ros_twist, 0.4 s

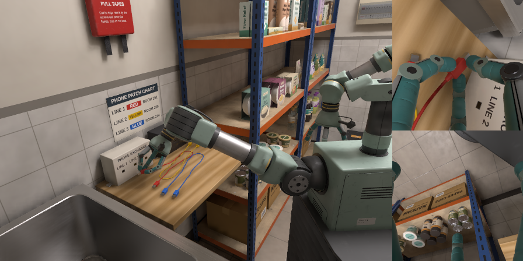R 313 -9 115, 0 0 -100, 0 100 0, 142, tips 0 -82 147, 71 41 147, -71 41 147. L 248 725 79, -38 59 -71, -39 59 71, 16, tips 0 21 147, 12 -4 144, -14 -5 145. Base. Camera -623 483 600, 92 3 -39, 1 -100 -6

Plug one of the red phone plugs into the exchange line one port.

right_twist: {linear: {x: 0.000, y: 0.000, z: 0.000}, angular: {x: 0.00, y: 0.00, z: 0.00}}
right_gripper: {position: 0.142}
right_thumb: {thumb_x: 0.000, thumb_y: 0.000, thumb_z: 0.000}
right_index: {index_x: 0.000, index_y: 0.000, index_z: 0.000}
right_middle: {middle_x: 0.000, middle_y: 0.000, middle_z: 0.000}
left_twist: {linear: {x: -0.017, y: 0.032, z: 0.016}, angular: {x: -0.02, y: 0.00, z: -1.17}}
left_gripper: {position: 0.001}
left_thumb: {thumb_x: 0.000, thumb_y: 0.000, thumb_z: 0.000}
left_index: {index_x: 0.000, index_y: 0.000, index_z: 0.000}
left_middle: {middle_x: 0.000, middle_y: 0.000, middle_z: 0.000}
cmd_vel: {linear: {x: 0.000, y: 0.000}, angular: {z: 0.000}}
